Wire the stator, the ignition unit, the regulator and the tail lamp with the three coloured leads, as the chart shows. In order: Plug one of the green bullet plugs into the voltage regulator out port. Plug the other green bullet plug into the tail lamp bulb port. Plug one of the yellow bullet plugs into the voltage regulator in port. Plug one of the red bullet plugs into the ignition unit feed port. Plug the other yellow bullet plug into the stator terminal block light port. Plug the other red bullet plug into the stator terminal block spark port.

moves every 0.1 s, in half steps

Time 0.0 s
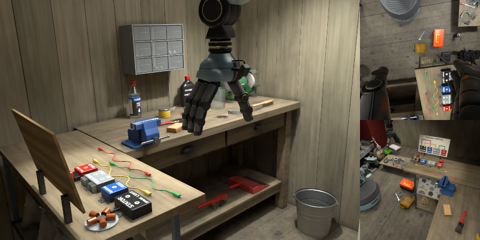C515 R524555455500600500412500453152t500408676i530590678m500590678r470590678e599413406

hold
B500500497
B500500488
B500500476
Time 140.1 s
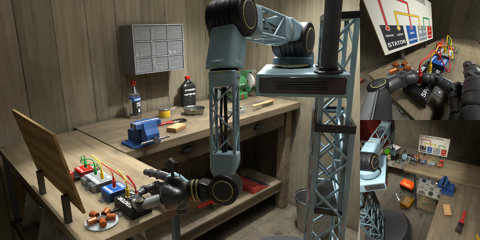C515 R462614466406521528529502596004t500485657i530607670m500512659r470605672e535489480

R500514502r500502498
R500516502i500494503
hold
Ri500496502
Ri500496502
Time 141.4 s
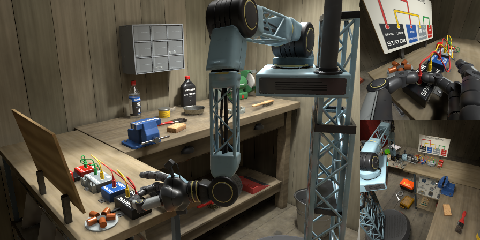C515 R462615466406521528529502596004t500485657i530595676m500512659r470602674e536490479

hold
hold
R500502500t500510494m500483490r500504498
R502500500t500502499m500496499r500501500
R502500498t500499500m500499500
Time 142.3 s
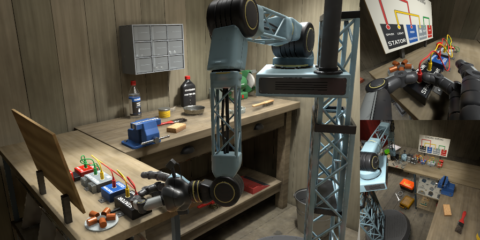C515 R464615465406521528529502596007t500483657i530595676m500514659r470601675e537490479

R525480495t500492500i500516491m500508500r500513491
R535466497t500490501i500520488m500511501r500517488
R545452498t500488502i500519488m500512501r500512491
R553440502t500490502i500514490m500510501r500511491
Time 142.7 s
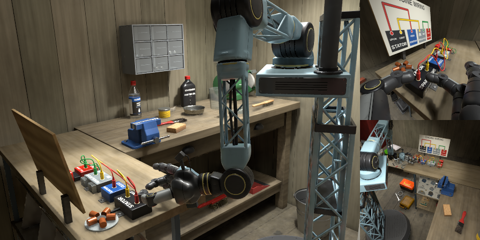C515 R471608464406521528529502596028t500474658i530614665m500525660r470616664e540482478

R557432503i500509493m500506500r500508493
R554428506t500497500i500506495
R551428508t500499499
R544438506
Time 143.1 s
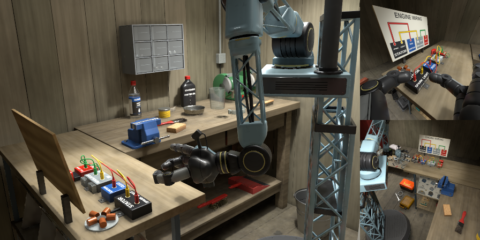C515 R483593465406521527529502596040t500467658i530624658m500530660r470623658e545467480

R533450506r500501499e524454504
R524464504e520468502
R516478503
R508490501
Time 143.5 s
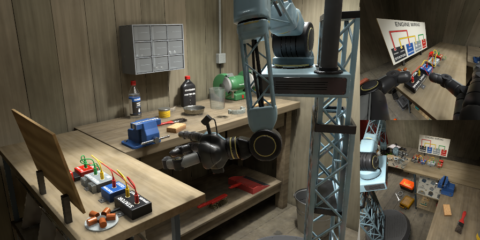C515 R489584466406521528529502596040t500467658i530624657m500531660r470624657e549459481

hold
hold
R500500500
hold
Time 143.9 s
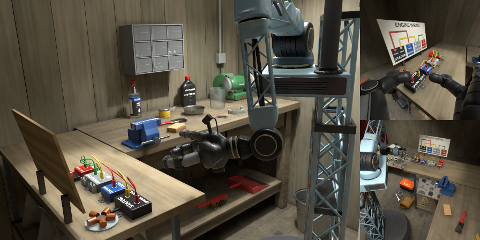C515 R489584466406521528529502596040t500467658i530624657m500531660r470624657e549459481

hold
hold
hold
hold
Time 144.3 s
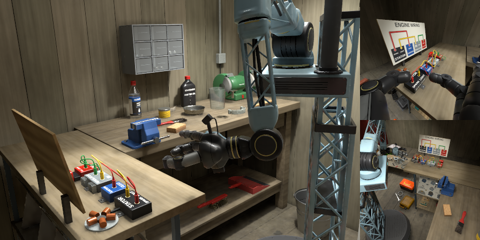C515 R489584466406521528529502596040t500467658i530624657m500531660r470624657e549459481

done
